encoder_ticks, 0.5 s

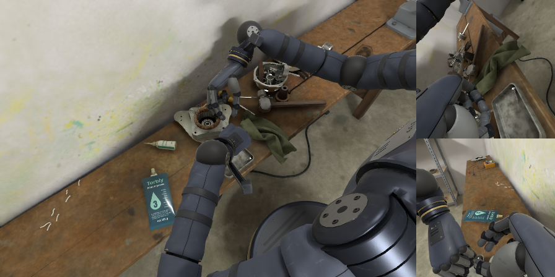R joints 43 9 -38 77 86 -84 -3, 465 71 160, -66 34 -67, 45 89 0, 18, tips 15 30 124, 24 64 126, 6 64 125, -10 40 66, -22 39 60. L joints 26 51 -52 123 61 -50 -41, 409 102 67, 33 -7 -94, -1 100 -8, 0, tips 18 -40 106, 19 -54 108, 7 -45 65, -10 -42 57, -22 -41 52. Torso joints 628. Base. Camera 137 405 783, 41 -33 -85, -66 -75 -3
2542,2145,1612,2929,3024,1087,2010,18,15,30,124,24,64,126,6,64,125,-10,40,66,-22,39,60,2344,2633,1456,3450,2744,1484,1577,0,18,-40,106,19,-54,108,7,-45,65,-10,-42,57,-22,-41,52,628,0,0,2048

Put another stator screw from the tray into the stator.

2539,2145,1611,2931,3022,1090,2010,18,15,30,124,23,64,126,6,64,125,-10,40,67,-21,39,60,2364,2685,1437,3459,2857,1564,1294,0,18,-42,105,19,-51,106,7,-45,65,-10,-42,57,-21,-41,52,628,0,0,2048
